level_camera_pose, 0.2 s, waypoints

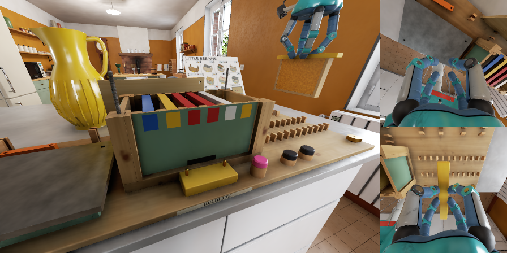R 275 -26 378, 1 100 1, 90 0 -43, 22, tips 0 -18 122, 17 0 122, 0 17 122, -18 0 122. L -258 -51 176, -1 100 1, -7 -1 100, 30, tips 0 22 123, 22 0 123, 0 -22 123, -22 0 123. Base. Head -17 24. Camera 209, 0 41 91, 100 0 0
R569494345501600501590500457022t500500500i500500500m500500500r500500500 L435487294499600501493499600030t500500500i500500500m500500500r500500500 B500500500 E500500

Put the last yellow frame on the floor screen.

R557487339500600500590500457007t500520488i470500480m500470479r531500480 Lt500501500 E501500
